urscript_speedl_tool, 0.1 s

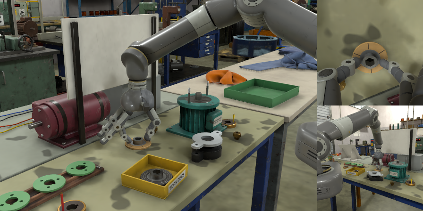R -70 464 1069, -1 100 0, -95 -1 -31, 44, tips 0 -35 175, 30 124 157, 0 33 178, -30 124 157. Camera 495, 0 31 95, 100 -1 0

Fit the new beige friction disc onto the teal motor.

speedl(in_tool([0.000, 0.000, 0.000, 0.00, 0.00, 0.00]), a=5)
rq_move(193)
set_thumb([0.000, 0.000, 0.000])
set_index([0.000, 0.000, 0.000])
set_middle([0.000, 0.000, 0.000])
set_ring([0.000, 0.000, 0.000])
